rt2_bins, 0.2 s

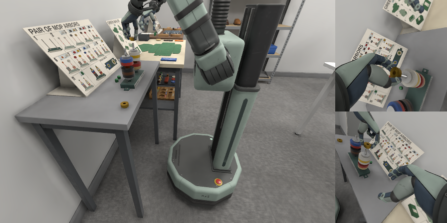R 406 -253 1038, -13 31 -94, 90 43 2, 51, tips 13 7 104, 20 72 105, 5 71 105, -8 34 55. L 446 -57 1021, 0 0 -100, -91 42 0, 24, tips 12 -19 105, 20 -57 105, 5 -56 105, -9 -36 46. Base. Camera 177 740 1150, 9 -81 -57, -99 -11 0

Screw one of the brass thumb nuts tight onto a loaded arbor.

0 128 129 128 128 128 128 92 128 128 128 128 128 128 128 128 128 128 128 128 128 129 128 128 128 128 224 128 128 128 128 128 128 128 128 128 128 128 128 128 128 128
